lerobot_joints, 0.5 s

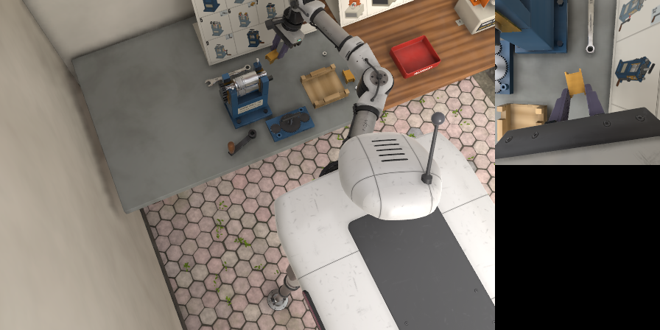R joints 50 88 -89 66 -70 89 93, 834 -107 84, -9 36 -93, 97 22 -1, 29. Torso joints 648. Base. Camera -6 351 1587, 31 -12 -94, -39 -92 -1
{"j1.pos": 49.9, "j2.pos": 87.8, "j3.pos": -89.4, "j4.pos": 65.6, "j5.pos": -70.2, "j6.pos": 89.1, "j7.pos": 92.8, "grip.pos": 26, "t1.pos": 648.0, "forward.pos": 0.0, "left.pos": 0.0, "turn_left.pos": 0.0}

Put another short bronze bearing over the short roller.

{"j1.pos": 41.4, "j2.pos": 103.2, "j3.pos": -89.8, "j4.pos": 62.7, "j5.pos": -58.6, "j6.pos": 110.0, "j7.pos": 62.3, "grip.pos": 0, "t1.pos": 648.5, "forward.pos": 0.0, "left.pos": 0.0, "turn_left.pos": 0.0}
